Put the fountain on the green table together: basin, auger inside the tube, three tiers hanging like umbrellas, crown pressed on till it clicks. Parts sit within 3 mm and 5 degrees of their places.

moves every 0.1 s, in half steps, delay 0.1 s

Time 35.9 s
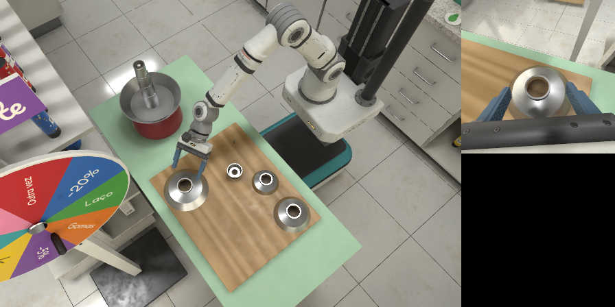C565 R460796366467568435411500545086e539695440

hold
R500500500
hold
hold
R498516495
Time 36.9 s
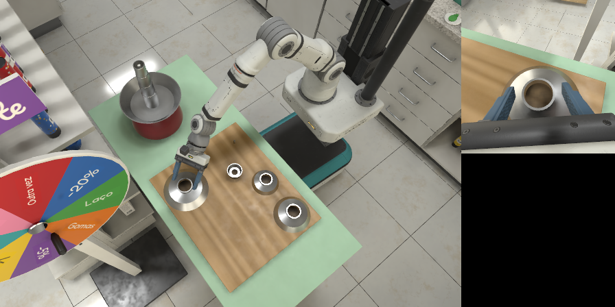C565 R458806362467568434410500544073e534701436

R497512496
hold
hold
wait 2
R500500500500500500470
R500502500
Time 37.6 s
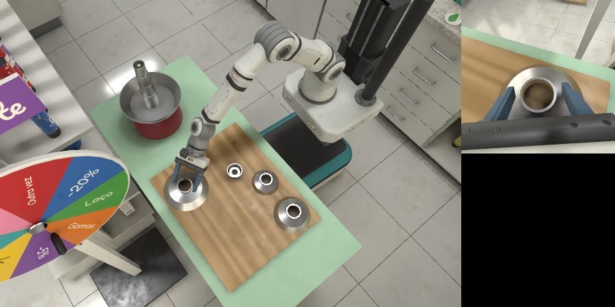C565 R457808361467568434410500544073e533703434

hold
hold
hold
R500500500
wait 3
R500476500
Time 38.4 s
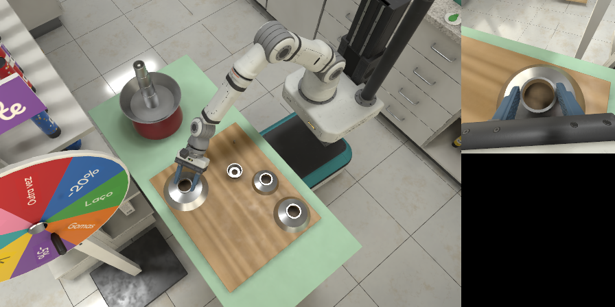C565 R457809361467568434410500544056e533703434

R499448502
R497414510500502500500
R494400519
R490388526500504500500
R489386533500506500500
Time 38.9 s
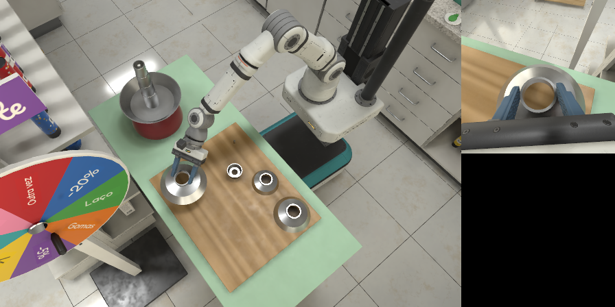C565 R456789364466568435411500546056e540694441

R486388538500508500500
R483390543500508500500
R481392547500508500500
R479392550500508500500
R477394553500510500500
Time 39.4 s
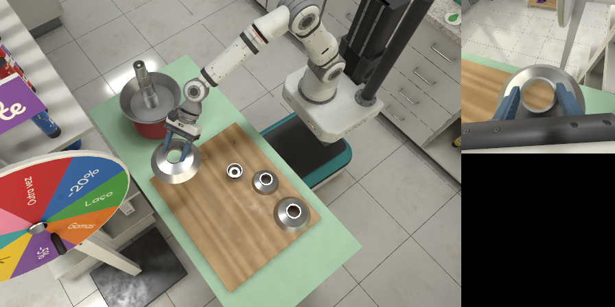C565 R452764373462568437414500551056e549687448

R477398558500510500500
R474402563500512500500
R472404567499512502500
R469408572499514502500
R468412576500514500500
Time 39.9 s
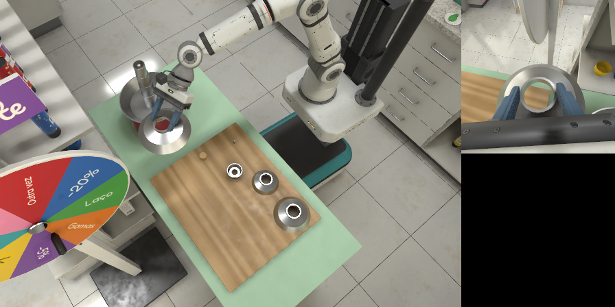C565 R444737390456567441420500560056e556681458

R466418582500516500500
R463426587500516500500
R461438593500518500500
R459450597500518500500
R458468600501518503500
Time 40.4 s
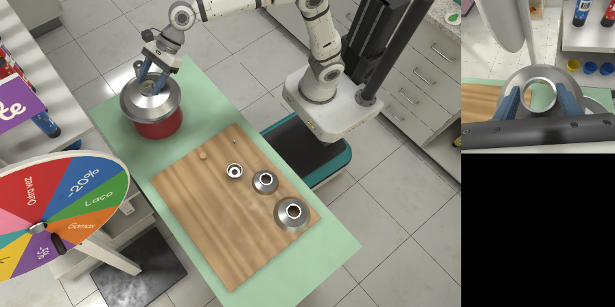C565 R436721410449568447428500570056e557680463

R457486602501518503500
R457508602500518500500
R459526597500518500500
R468544578500514500500
R479550554500512500500
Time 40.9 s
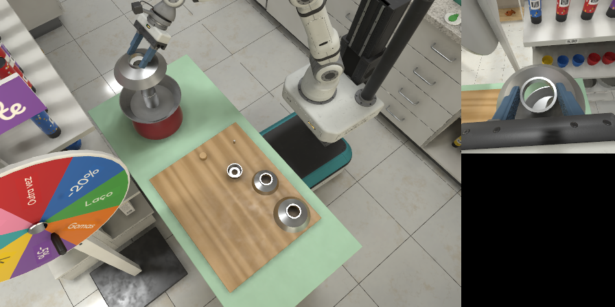C565 R425722435441567455440500580056e553681468

R488546530
R494536510
R498520503
R502506501
hold
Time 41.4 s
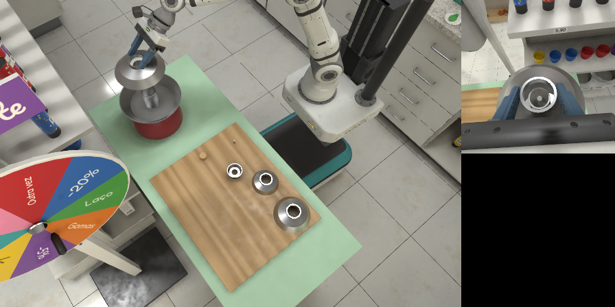C565 R423731440440568458443500582056e551682470

hold
hold
R500510500
R500524500
R500544500499500502500
R502556501
